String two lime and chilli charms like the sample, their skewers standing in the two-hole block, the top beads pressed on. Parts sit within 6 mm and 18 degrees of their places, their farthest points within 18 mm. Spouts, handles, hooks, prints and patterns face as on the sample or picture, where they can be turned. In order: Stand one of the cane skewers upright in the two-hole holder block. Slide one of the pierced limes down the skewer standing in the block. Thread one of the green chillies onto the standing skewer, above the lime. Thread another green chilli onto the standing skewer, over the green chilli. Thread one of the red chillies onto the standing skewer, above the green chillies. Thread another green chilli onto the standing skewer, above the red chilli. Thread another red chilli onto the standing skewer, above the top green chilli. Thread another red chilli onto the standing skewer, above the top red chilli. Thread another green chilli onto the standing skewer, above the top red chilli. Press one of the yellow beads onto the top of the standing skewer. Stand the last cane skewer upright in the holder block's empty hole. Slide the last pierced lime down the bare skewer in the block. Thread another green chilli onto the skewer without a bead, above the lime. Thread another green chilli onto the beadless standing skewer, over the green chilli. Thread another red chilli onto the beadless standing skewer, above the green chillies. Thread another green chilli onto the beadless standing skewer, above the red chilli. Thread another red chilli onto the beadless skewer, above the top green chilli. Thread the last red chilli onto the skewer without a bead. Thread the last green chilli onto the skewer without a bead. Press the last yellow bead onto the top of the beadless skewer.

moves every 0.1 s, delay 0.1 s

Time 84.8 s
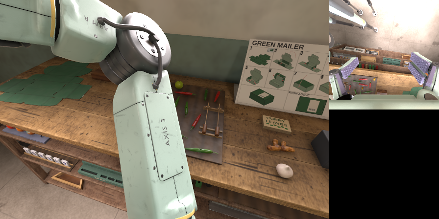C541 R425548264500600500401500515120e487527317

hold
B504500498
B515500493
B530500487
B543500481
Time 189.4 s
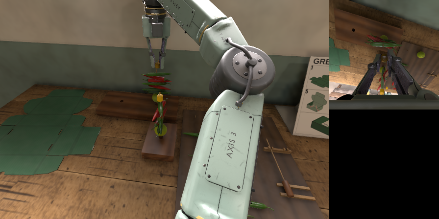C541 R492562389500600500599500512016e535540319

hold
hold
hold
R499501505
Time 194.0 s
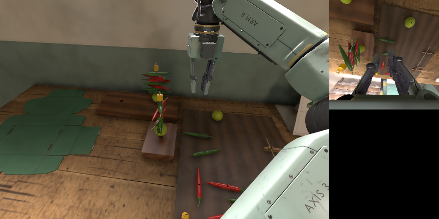C541 R529568354500599487600500501021e569540291

R551518467493504500500e522503460
R551520467493504500500e519505460
R550522468494504500500e516507462
R548524469494504500500e514508464
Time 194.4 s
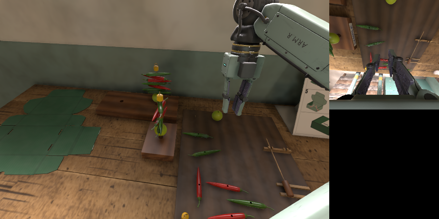C541 R551577339498597478600501495021e579542273

R547525469494504500500e512508467
R547527469494504500500e511511468
R545528470495504500500e506503470
R539529473496503500500e502498473
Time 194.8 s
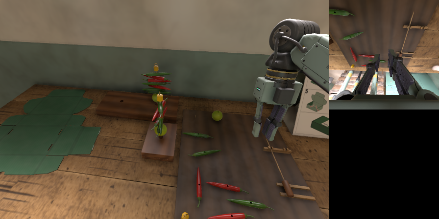C541 R572588326495595470599501489021e585546257

R534529476497502500500e503503478
R527529480
R522527484
R516521487
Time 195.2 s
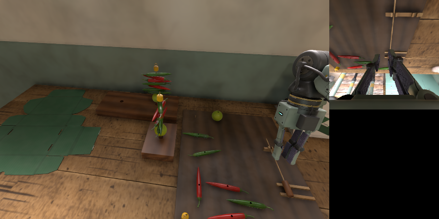C541 R586601315494594467599501486021e586548247

R509513493500500499500
R504507497
hold
hold
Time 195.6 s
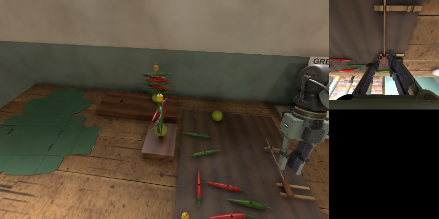C541 R589607313495594466599500486021e587552243

hold
R500505500
R500511500
R500517500499500500500e500500501
R499520500e498494502
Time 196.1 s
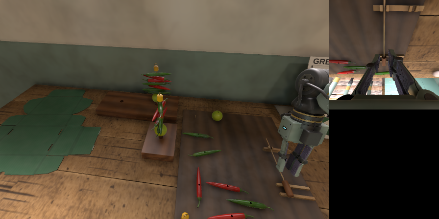C541 R589610313495594466599500486021e588553243

R499517500e498495501
R500511500e500501500
R501505500
hold
